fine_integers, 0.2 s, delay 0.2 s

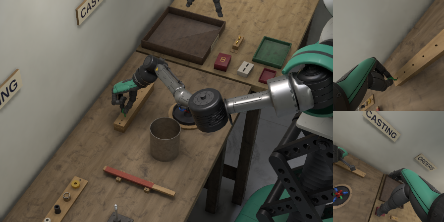R 494 -54 1167, 0 0 -100, 100 0 0, 96, tips 15 -12 123, 21 106 124, 4 106 125, -13 107 122, -28 104 102. L 625 252 882, -8 32 -94, -99 -14 4, 0, tips 15 -39 124, 17 -50 125, 6 -44 73, -10 -40 64, -22 -39 58. Camera -174 1348 2227, 35 -61 -71, -86 -51 2
49396,-5387,116676,22210,22212,62,9600,1493,-1202,12307,2112,10564,12424,394,10632,12533,-1255,10667,12163,-2816,10435,10223,62461,25158,88248,-21948,19265,4066,0,1468,-3915,12418,1690,-4951,12504,622,-4391,7256,-957,-4002,6426,-2156,-3946,5803

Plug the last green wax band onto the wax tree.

49383,-5422,116647,22211,22212,64,9600,1492,-1200,12307,2113,10562,12425,393,10631,12533,-1256,10666,12164,-2816,10434,10224,58515,18956,90477,-22567,20704,6757,0,1567,-4808,12225,1780,-4103,12222,623,-4392,6854,-953,-3999,5997,-2069,-3995,5510
